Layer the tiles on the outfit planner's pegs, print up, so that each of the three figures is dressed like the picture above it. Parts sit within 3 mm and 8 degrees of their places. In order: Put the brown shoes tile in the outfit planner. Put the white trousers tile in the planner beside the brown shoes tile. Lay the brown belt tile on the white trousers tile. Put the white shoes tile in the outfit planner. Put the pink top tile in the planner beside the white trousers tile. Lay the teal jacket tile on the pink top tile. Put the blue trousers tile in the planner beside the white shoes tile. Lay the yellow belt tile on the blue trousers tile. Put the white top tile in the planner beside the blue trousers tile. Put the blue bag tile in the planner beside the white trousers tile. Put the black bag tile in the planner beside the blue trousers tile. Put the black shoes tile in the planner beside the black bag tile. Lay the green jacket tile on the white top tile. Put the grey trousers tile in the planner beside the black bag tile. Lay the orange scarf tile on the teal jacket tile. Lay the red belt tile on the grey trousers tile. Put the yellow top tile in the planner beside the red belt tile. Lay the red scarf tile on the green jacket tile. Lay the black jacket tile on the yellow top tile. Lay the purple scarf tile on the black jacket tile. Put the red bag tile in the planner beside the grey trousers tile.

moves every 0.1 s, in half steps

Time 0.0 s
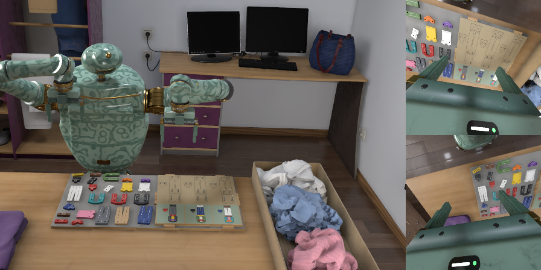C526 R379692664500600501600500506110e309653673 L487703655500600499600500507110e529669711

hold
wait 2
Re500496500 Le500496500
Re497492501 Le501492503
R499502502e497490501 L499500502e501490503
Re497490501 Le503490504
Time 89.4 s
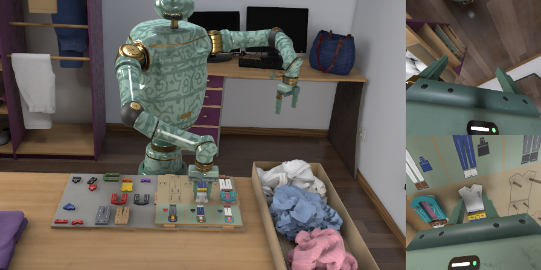C526 R512753638500600500400500496039e445673646 L604702745501600500571500571110e594637817

R500502500500500500506
hold
hold
R498494500
R494472498
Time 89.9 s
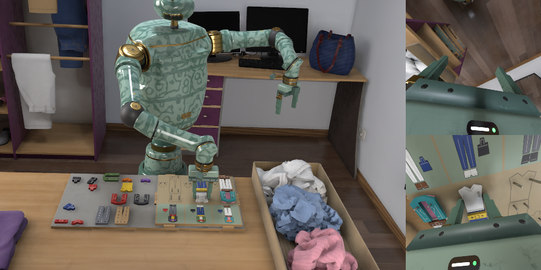C526 R512753638500600500400500496045e444673646 L605703745501600500571500571110e594638817

R486450497500502500500
R445448490500506500500
R403462483500512500500
R374480477500516500500
R362494476500518500500
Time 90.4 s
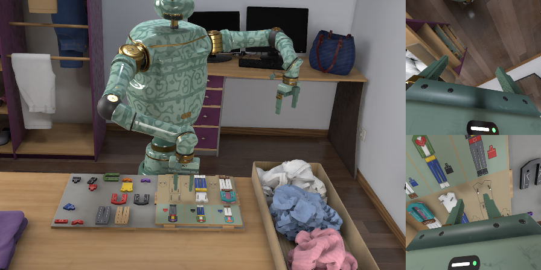C526 R494743634500600500400500504045e425666643 L604702745501600500571500571110e594638817

R358500474502518500500
R358500474502516502500
R360500476500516502500
R360500476500518502500
R360500474500518500500
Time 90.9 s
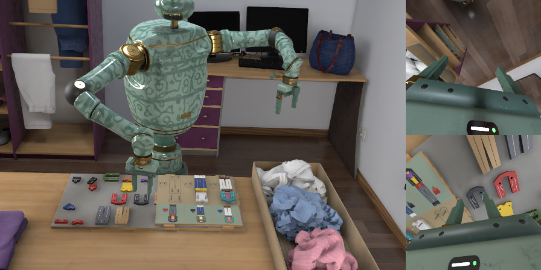C526 R452743626500600500403500522045e395657650 L604703745501600500571500571110e594638817

R360498474500516500500
R360498476502516502500
R360500476502518502500
R362500476500518500500
R362500474500516500500
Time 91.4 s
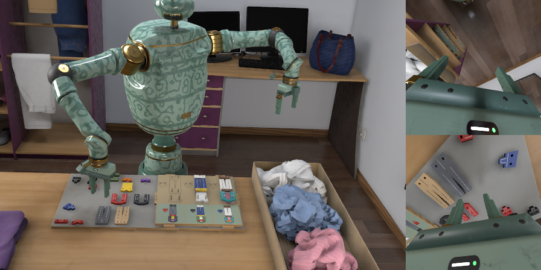C526 R418743619500600500407500536045e378645661 L604703745501600500571500571110e594638817

R364506475500516502500e472482528
R374514479500516502500
R415530484500510500500
R455542491500506500500
R486534499
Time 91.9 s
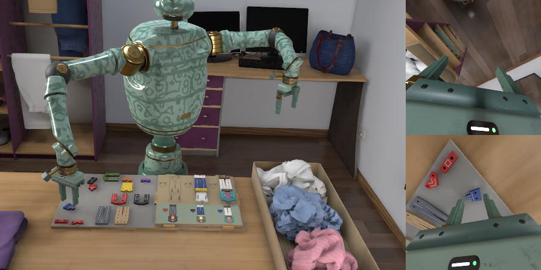C526 R391751614500600501412500547045e375645664 L604702745501600500571500571110e595638817

R498516500
hold
hold
hold
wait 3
R502498502
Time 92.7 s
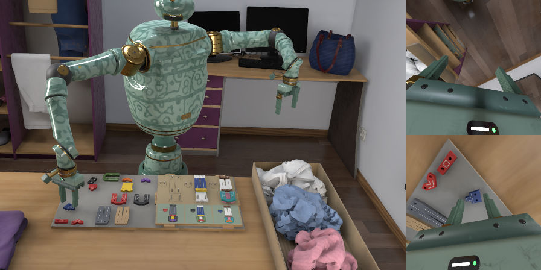C526 R391752613500600500412500547045e376646663 L604702745501600500571500571110e595638817

hold
hold
hold
R500510500500498500500
R500522500
R500522500500498500500
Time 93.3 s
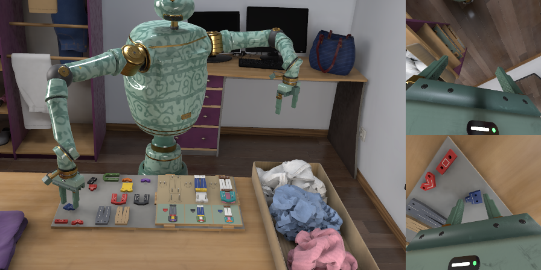C526 R391754614500600500411500546045e377647662 L604702745501600500571500571110e595638817

R498514500
R500508502
R500502502498500500487
R500500500
R500498500500500500500
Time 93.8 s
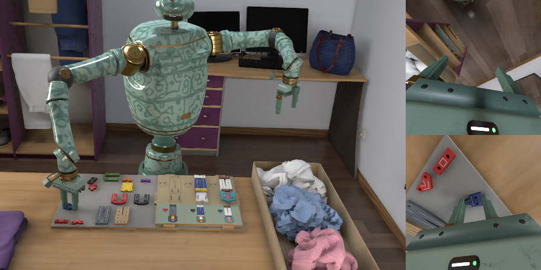C526 R391756614500600500411500546037e378648661 L604702745501600500571500571110e595638817

hold
R500494500
R500474500
R508452503500502500500
R537442513500510500500
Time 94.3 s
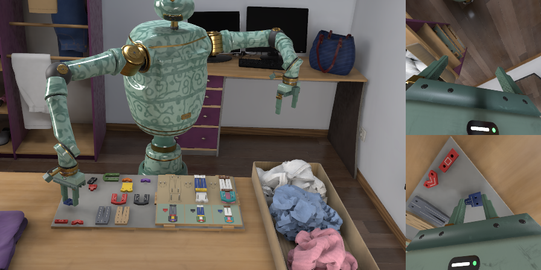C526 R393749614500600500412500547037e375645663 L604702745501600500571500571110e595638817

R572444525500516500500
R601466535500522500500
R617490540500526500500
R623500541500528500500
R623500541500530498500
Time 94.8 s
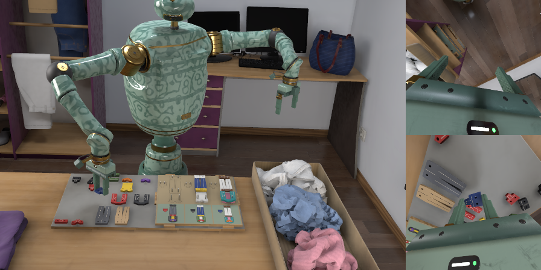C526 R418743623499600500423500563037e376644662 L604703745501600500571500571110e595638817

R625500543500530498500
R625500543500530500500
R625500543500528500500e561540456
R623500541500528498500
R623498541500530498500
